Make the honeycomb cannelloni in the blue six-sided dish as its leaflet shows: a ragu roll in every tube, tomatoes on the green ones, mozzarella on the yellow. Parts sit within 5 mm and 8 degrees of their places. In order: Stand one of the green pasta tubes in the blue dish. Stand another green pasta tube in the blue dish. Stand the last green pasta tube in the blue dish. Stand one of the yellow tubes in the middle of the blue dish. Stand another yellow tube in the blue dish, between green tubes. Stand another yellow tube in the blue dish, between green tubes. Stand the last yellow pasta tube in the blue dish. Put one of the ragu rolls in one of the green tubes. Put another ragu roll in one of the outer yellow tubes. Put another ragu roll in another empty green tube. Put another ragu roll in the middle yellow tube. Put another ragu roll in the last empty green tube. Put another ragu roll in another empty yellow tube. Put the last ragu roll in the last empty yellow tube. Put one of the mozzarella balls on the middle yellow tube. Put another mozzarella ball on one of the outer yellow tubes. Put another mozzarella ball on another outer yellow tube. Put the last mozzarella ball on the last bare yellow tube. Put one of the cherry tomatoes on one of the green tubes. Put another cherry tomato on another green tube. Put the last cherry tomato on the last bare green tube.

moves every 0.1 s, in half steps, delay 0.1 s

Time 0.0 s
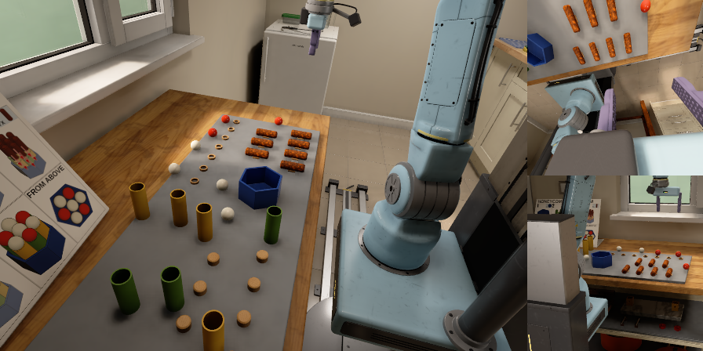C535 R534552464500600499525501597072e581495399

hold
R495506485
R491518459
R484528433
R480534416
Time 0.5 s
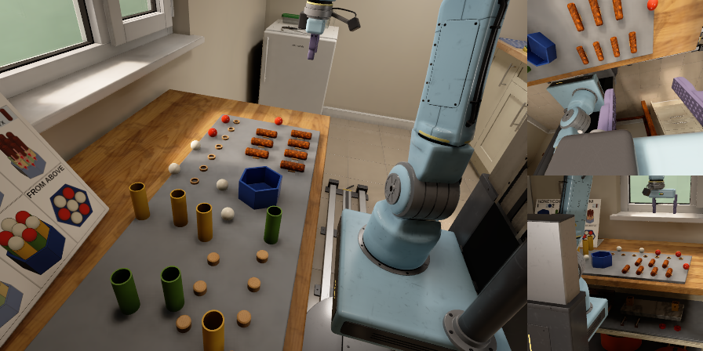C535 R532556456500600499525501597072e581494392

R478538407
R477540404500500500473
R479540405
R479540405
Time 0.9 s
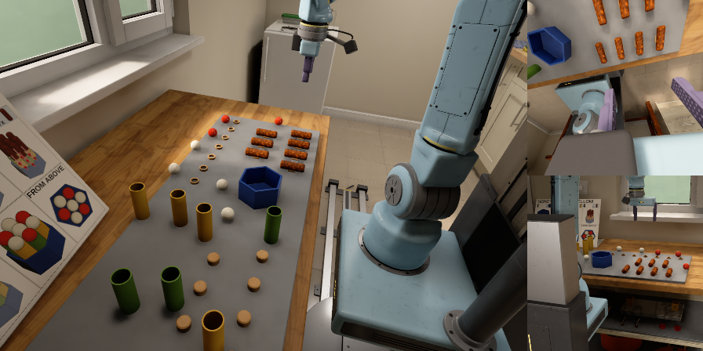C535 R527565436500600500525500597062e580492378

R477540404
R478540407e500502448
R478540407e499504450
R476540406
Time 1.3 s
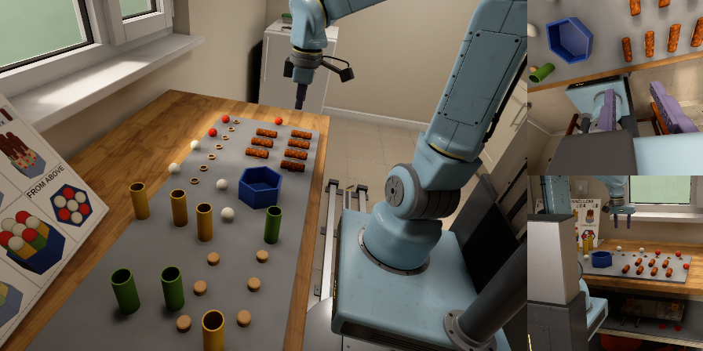C535 R522574414500600500525500597045e580493366

R477540404
R479540405
R479540405
R476540406e497502486
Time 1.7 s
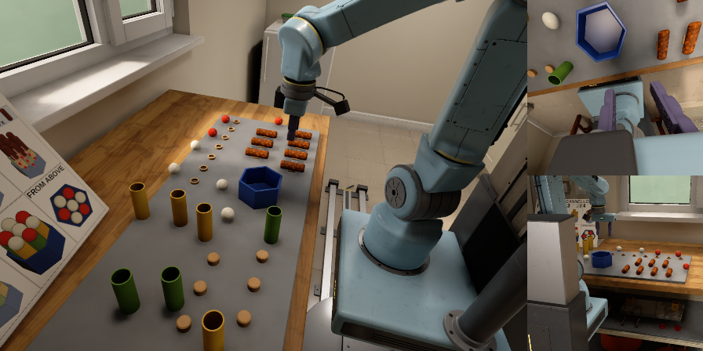C535 R517583393501600500525500597045e581494361

R477538408499500502500
R478536415
R480534423
R484528433e480500507
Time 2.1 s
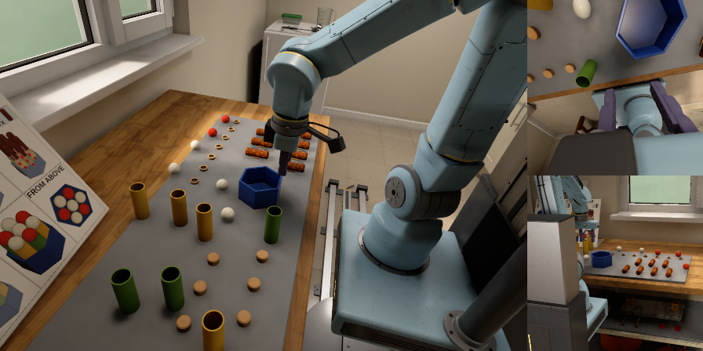C535 R513591374500600500525500597045e579494363

R486524440e479508461
R487520452e480512444
R488516465e484510459
R494510478e491506479
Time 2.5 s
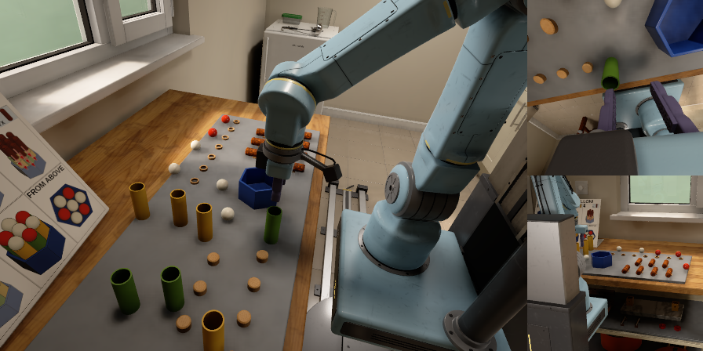C535 R510596363500600500525500597045e574496354

hold
hold
hold
hold
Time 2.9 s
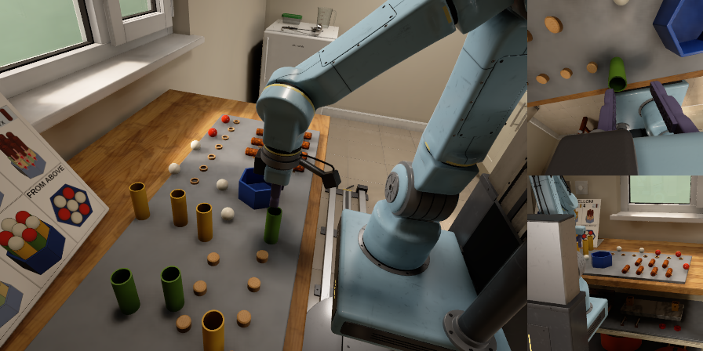C535 R510596362500600500525500597045e574496353

R498512488
R498524478
R498530480
R499530491
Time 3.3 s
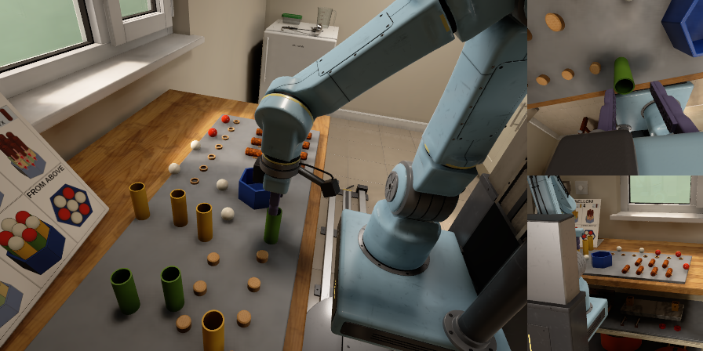C535 R509601359500600500525500597045e571498348

R499526497
R500520500
R501512503
R502506505
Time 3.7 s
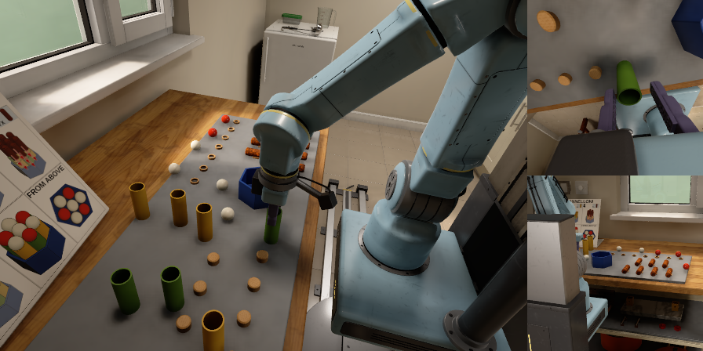C535 R509605359500600500525500597045e568499345

hold
hold
R500498500502500501483
hold
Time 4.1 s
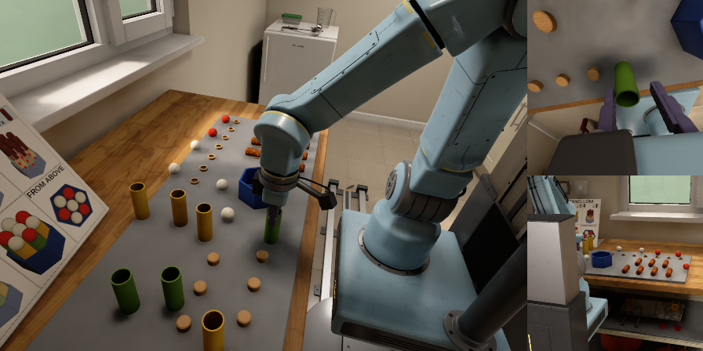C535 R510605359500600500525500597045e568499345

R500500500500500500500
hold
R500496500500500500497
R499474502
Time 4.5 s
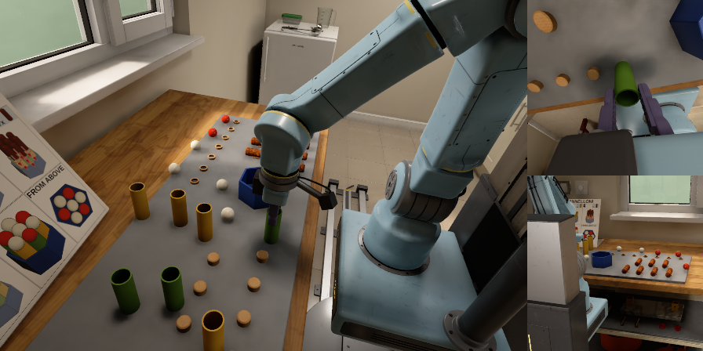C535 R510605359500600500525500597029e568499345

R498448506
R495430522
R488426545e529478572
R481448572e504486560
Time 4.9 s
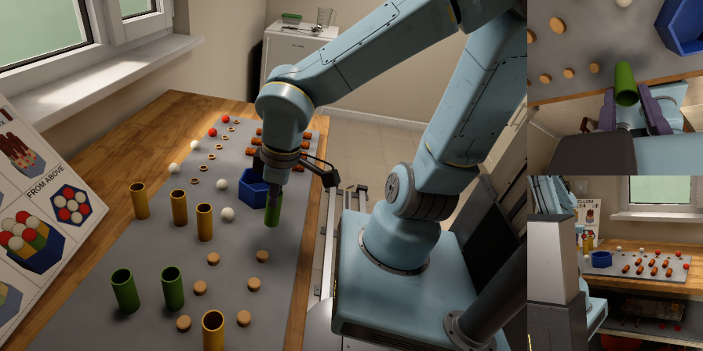C535 R508591364500600500525500597029e576495356

R475476592e477500514
R475492593e457510478
R477498588e445516466
R478500586e441516480
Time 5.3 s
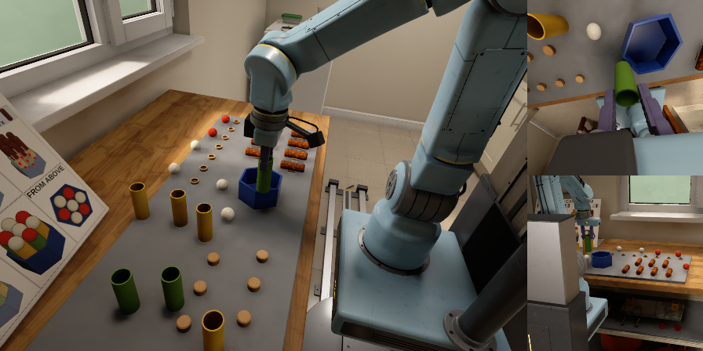C535 R503588384500600500525500597029e568496355

R480500580
R484500565
R489500543
R493500521
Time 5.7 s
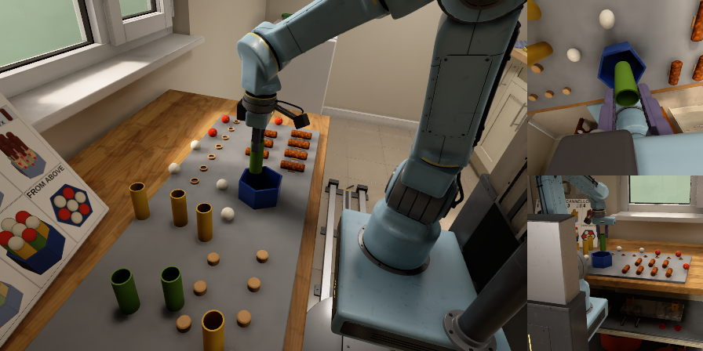C535 R499588398500600500525500597029e558498357

hold
hold
hold
hold
R498510499
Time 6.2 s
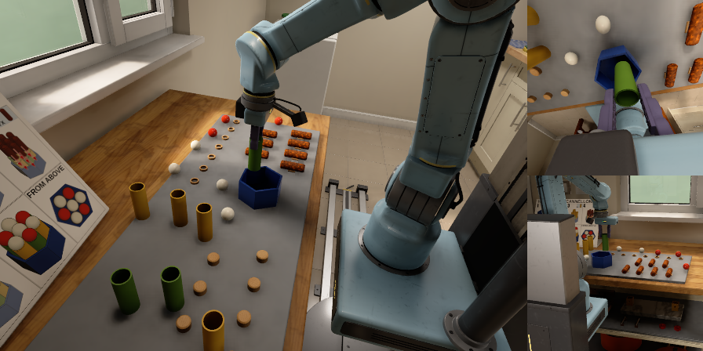C535 R499588399500600500525500597029e557498357

R496520498501500503500
R496526498
R500530500
R500540500
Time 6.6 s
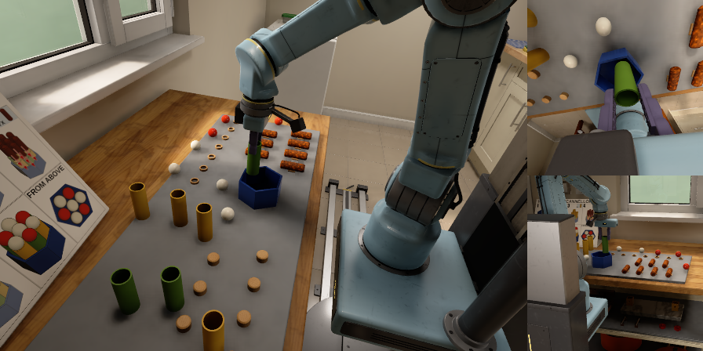C535 R498593399498600500525500597029e554500355

R500546500
R499540502
R499530502
R499520502
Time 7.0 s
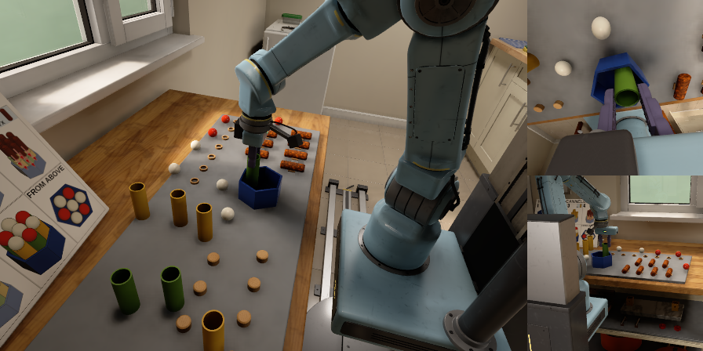C535 R498602399499600500525500597029e547503354

R497512501
hold
hold
R500500500500500500507
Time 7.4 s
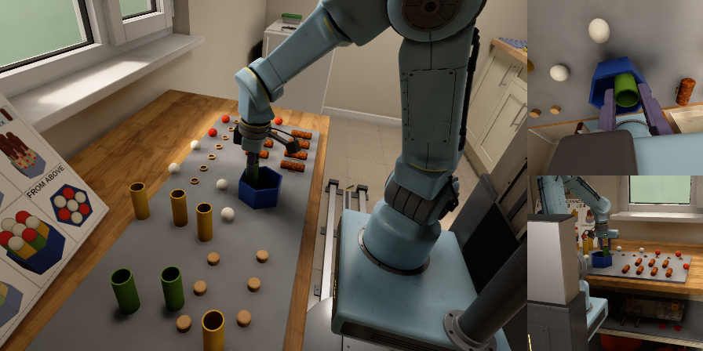C535 R498604399498600500525500597029e546503354

hold
hold
hold
R500496500
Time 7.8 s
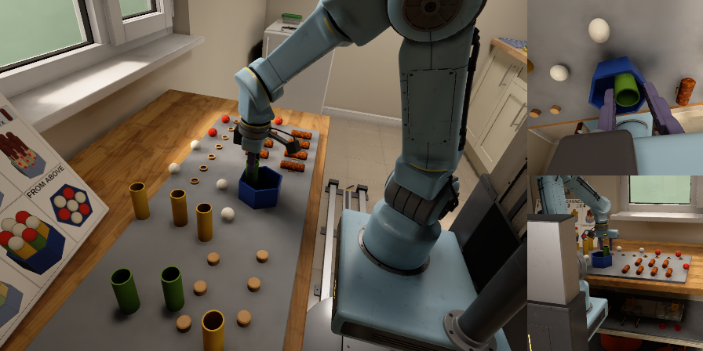C535 R498604399498600500525500597036e546503354

R499474497
R495454485
R481464451
R469486418e515504463
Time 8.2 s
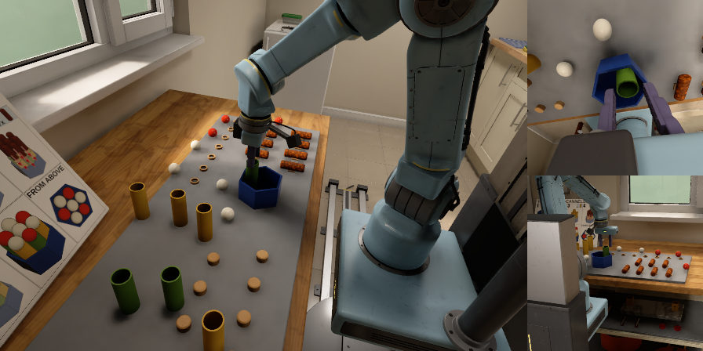C535 R497597397498600500525500597036e551502352

R460496402e506512453
R462500402500500500508e502518449
R461502400e498520447
R461500400498500499500e497522449
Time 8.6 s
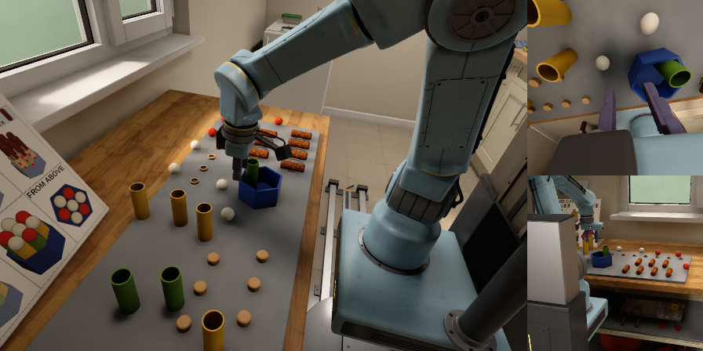C535 R489597375499600501525499597044e552505341

R462500402e495524450
R463500401e494526452
R461500400e492528451
R462500402e489532452
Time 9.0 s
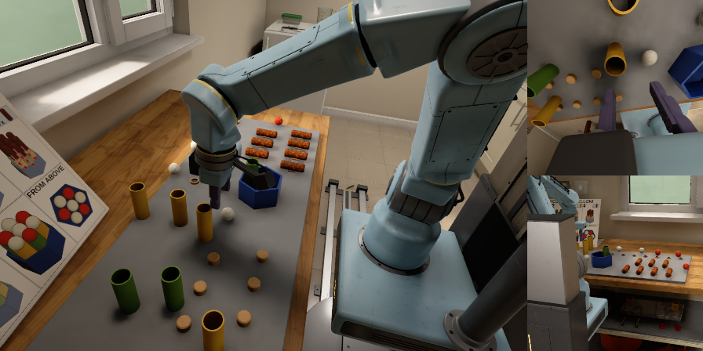C535 R481596353499600501525500597044e551511329

R460500402e489534454
R462500402498500499500e486536460
R466502410e485534463
R470502421
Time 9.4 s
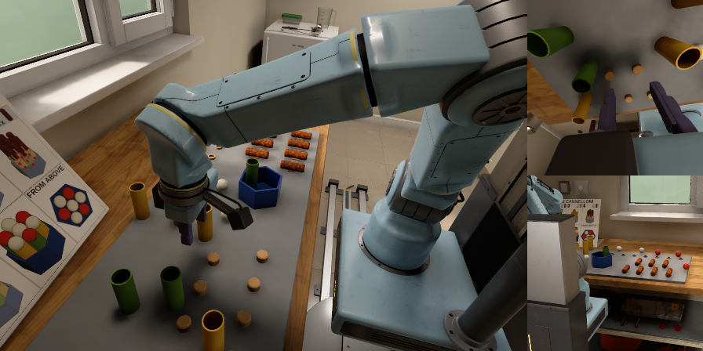C535 R472596332500600500525500597044e548519320

R478500443
R487500464
R492500482
hold
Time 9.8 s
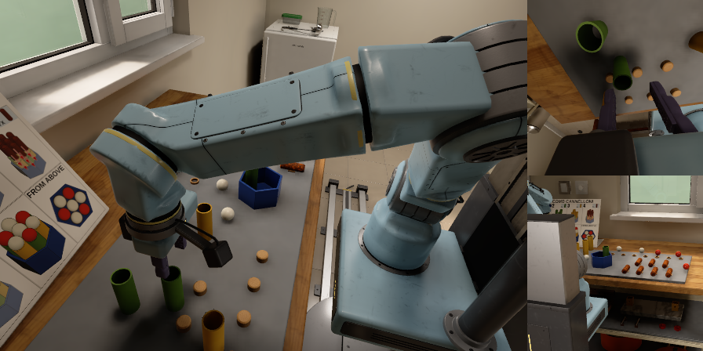C535 R468596321500600500525500597044e546523316

hold
hold
hold
R502512501
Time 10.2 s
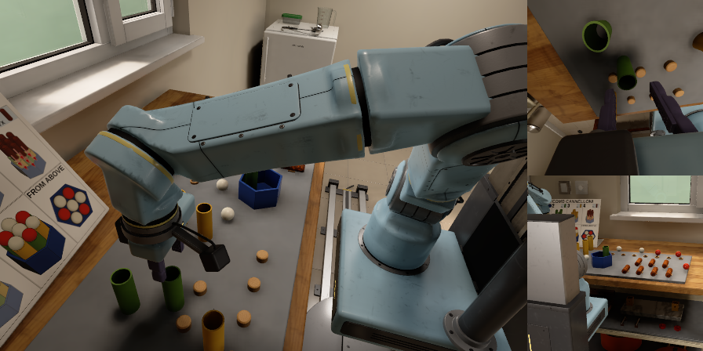C535 R468597320500600500525500597044e546523316

R503526499
R503532499
R502530501
R501524503
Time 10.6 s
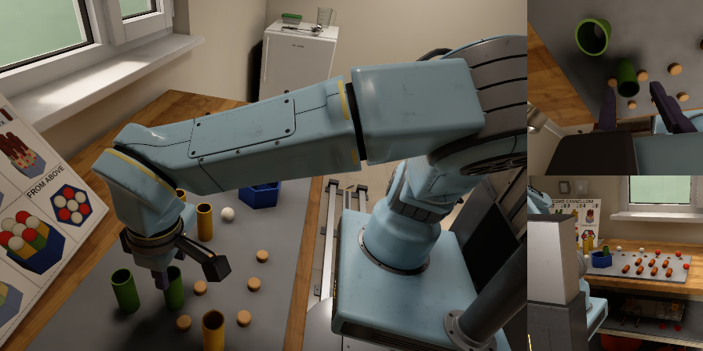C535 R468603320500600500525500597044e545525314

R501520503
R501512503
R500504504
hold
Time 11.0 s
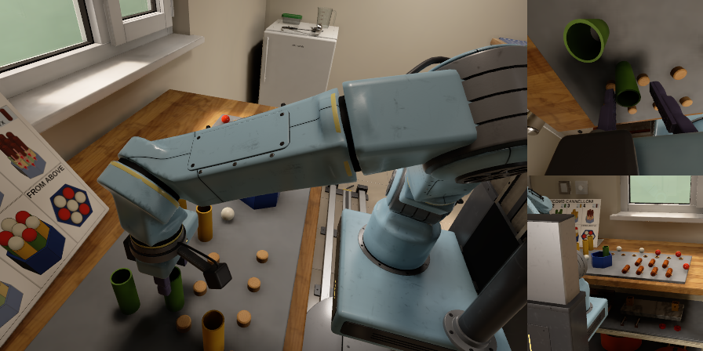C535 R468606321500600500525500597044e544526314

hold
R500500500500500500483
hold
hold
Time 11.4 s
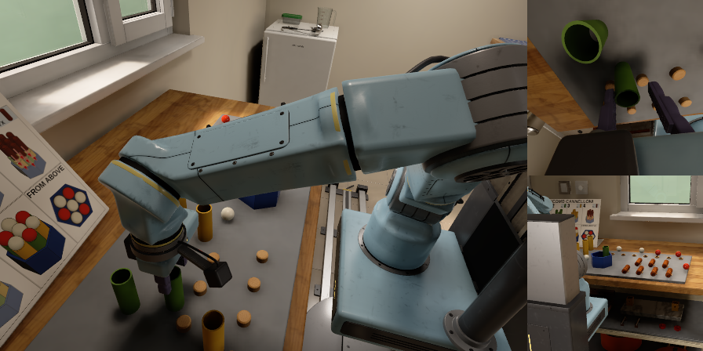C535 R468605321500600500525500597032e544526314

hold
R502496501
R504474506
R508452516
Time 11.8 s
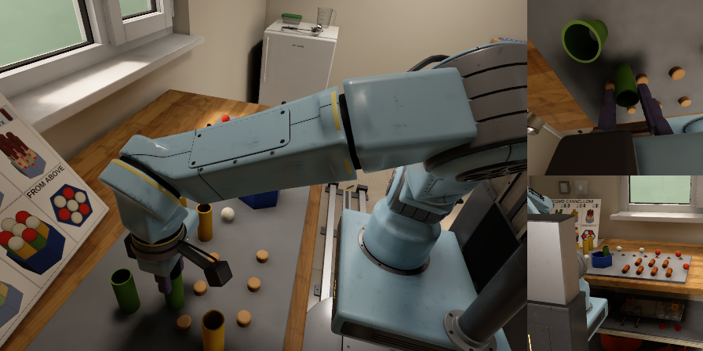C535 R469603322500600500525500597029e545525314

R526458547
R543476578e529450544
R552482595e532448554
R554484596e532452554
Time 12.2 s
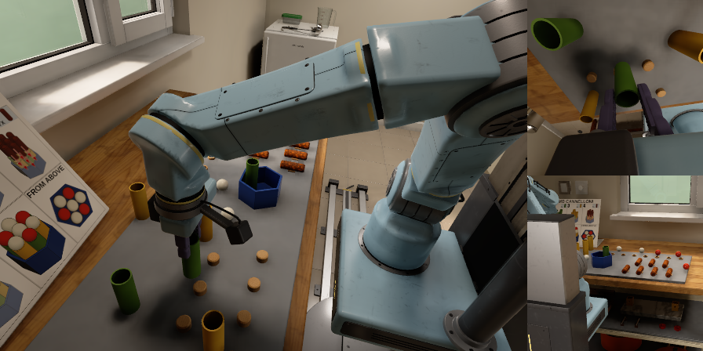C535 R477596337499600499525501597029e551515324

R554484594e530456553
R554484596e529456555
R554486596e528460559
R553486593e530464560
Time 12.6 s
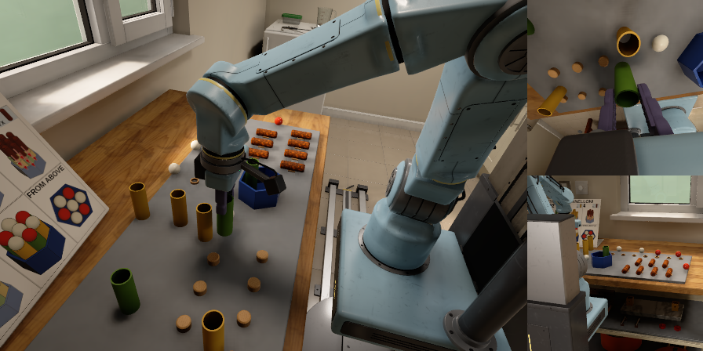C535 R489593358499600499525501597029e558505336

R554484596e532466565
R552484595e532470565
R552484595e533472568
R552484595503500499500e535474568
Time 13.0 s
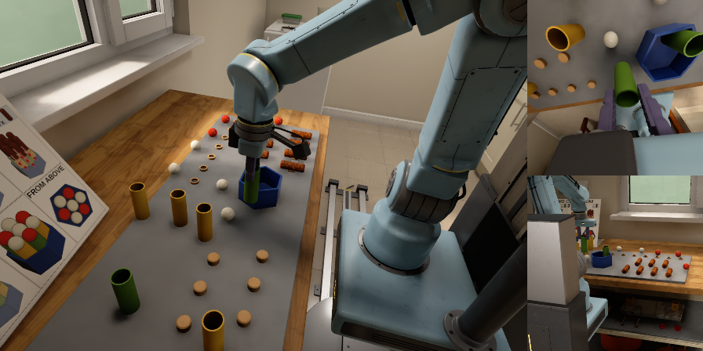C535 R502589381499600499525501597029e566498351

R549486587
R542490576
R529502551
R514514525
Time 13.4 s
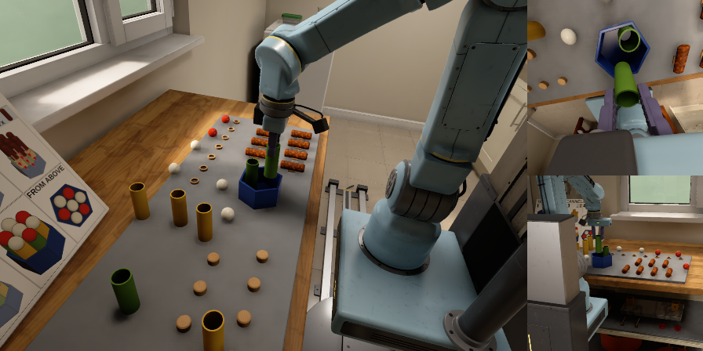C535 R510588395500600500525500597029e572494363

R503512510
hold
R500500500
hold
hold
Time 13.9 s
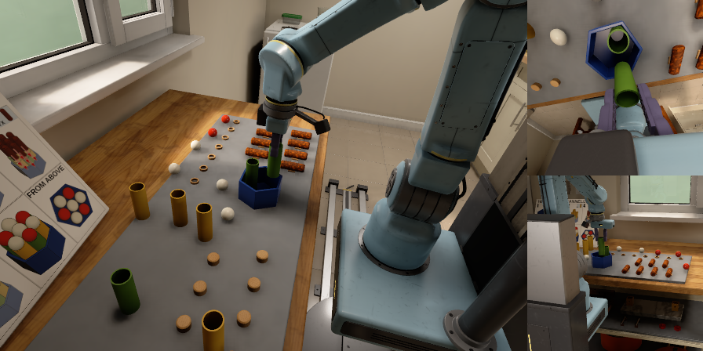C535 R510590396500600500525500597029e571494363

R502504501
R501512503501500503500
R501520503
R500528500502500501500
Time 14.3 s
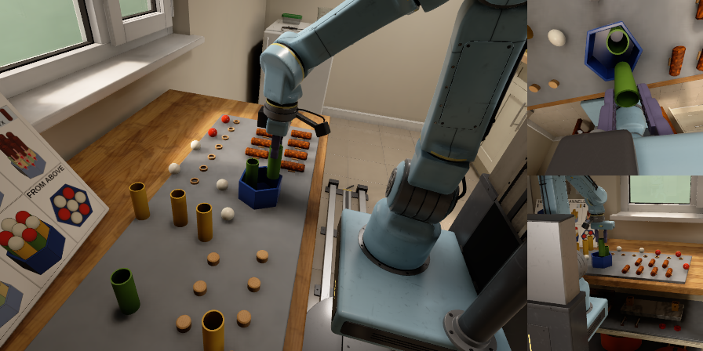C535 R510592396499600501525500597029e570495363

R500538500
R500546500
R501540503
R502530501
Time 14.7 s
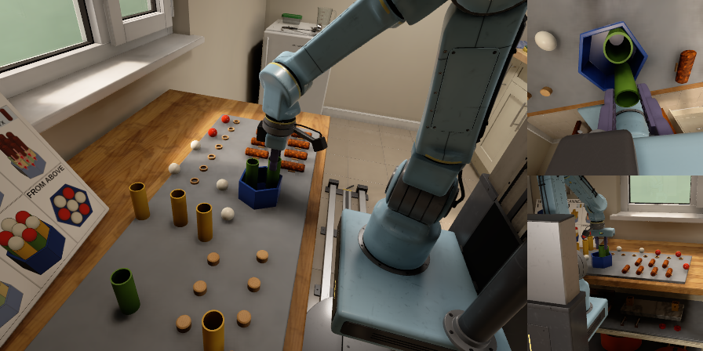C535 R510601396499600501525499597029e561497360

R504520502
R502512501
hold
R502502501
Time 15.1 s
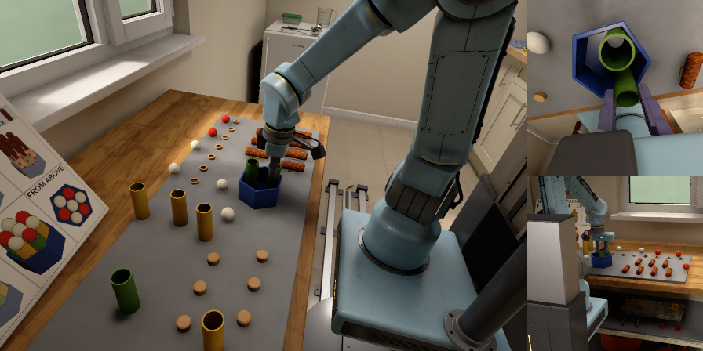C535 R511604396499600501525499597029e559498359

hold
hold
R500502500500500500507
hold
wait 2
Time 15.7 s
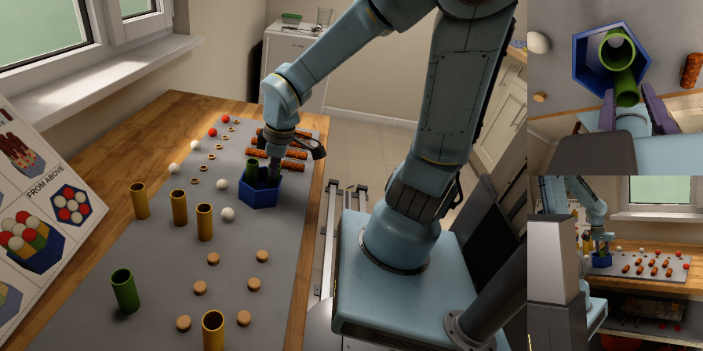C535 R511604396498600501525499597036e559498359

R499486497
R496458494
R483454473
R457474441
